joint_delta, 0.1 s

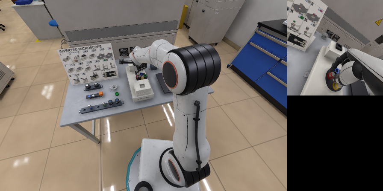R joints -26 23 99 -39 30 38, 681 268 832, 0 -1 -100, 100 8 0, 0, tips 7 53 177, 35 80 179, 10 64 99, -14 59 89, -31 58 80. Torso joints 377. Base. Camera 15 164 1434, 59 5 -80, 9 -100 0

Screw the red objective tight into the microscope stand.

Rt508500499i494499498m500500500r500500500l500500500 B500500500
